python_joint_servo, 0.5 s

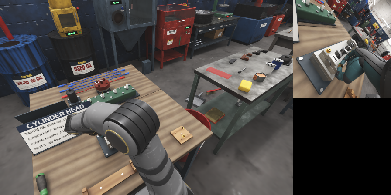R joints -18 20 5 110 -43 65 123, 451 48 112, 0 0 -100, 24 -97 0, 3, tips 16 27 91, 16 48 92, 6 37 54. Torso joints 535. Base. Camera 11 113 696, 64 -41 -65, -54 -84 0
arm.servo_j([-0.321, 0.348, 0.083, 1.915, -0.755, 1.131, 2.149])
arm.gripper.move(0.003)
arm.move_thumb(0.016, 0.027, 0.091)
arm.move_index(0.016, 0.048, 0.092)
arm.move_middle(0.006, 0.037, 0.054)
torso.move(0.535)
base.move(0.000, 0.000, 0.000)

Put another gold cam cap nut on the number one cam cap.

arm.servo_j([-0.303, 0.480, 0.090, 1.731, -0.615, 1.345, 2.359])
arm.gripper.move(0.000)
arm.move_thumb(0.016, 0.031, 0.089)
arm.move_index(0.016, 0.043, 0.090)
